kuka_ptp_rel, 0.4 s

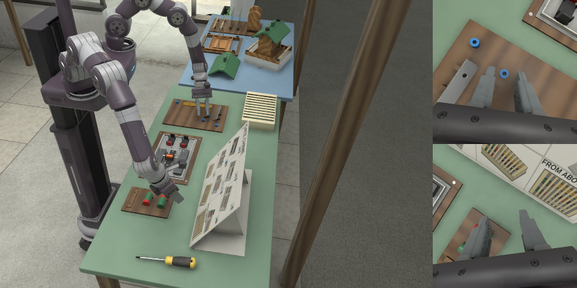R joints 41 48 38 63 -136 -37 -123, 465 -419 115, 30 30 -91, 70 -72 0, 44. L joints 16 44 62 60 -107 -36 -154, 446 165 49, 19 -53 -83, -94 -34 0, 32. Torso joints 877. Base. Camera 701 -1195 1074, -10 74 -66, 98 17 5

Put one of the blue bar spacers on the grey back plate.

R: PTP_REL {A1 0.01, A2 -0.04, A3 0.03, A4 0.03, A5 0.03, A6 0.01, A7 -0.05}
R: GRIP(44.9)
L: PTP_REL {A1 -1.96, A2 4.13, A3 -0.35, A4 -3.48, A5 2.15, A6 0.55, A7 -0.30}
